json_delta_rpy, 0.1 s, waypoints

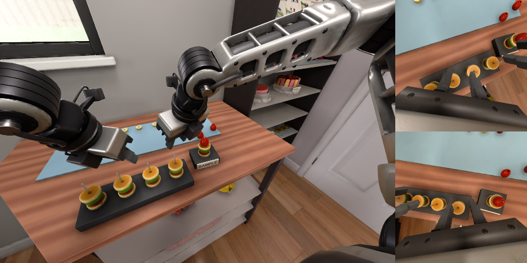R 407 -75 149, 39 17 -91, 41 -91 0, 38. L 398 60 141, 37 -23 -90, -52 -85 0, 38. Base. Camera 121 -31 388, 75 -28 -59, -35 -94 0

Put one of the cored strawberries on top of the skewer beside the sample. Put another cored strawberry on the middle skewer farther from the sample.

{"right": {"position": {"x": 30.2, "y": -37.6, "z": 13.2}, "rotation": {"roll": -0.2, "pitch": -0.2, "yaw": -1.3}}, "left": {"position": {"x": 25.3, "y": -42.0, "z": -2.9}, "rotation": {"roll": -0.4, "pitch": -0.7, "yaw": -4.1}}}
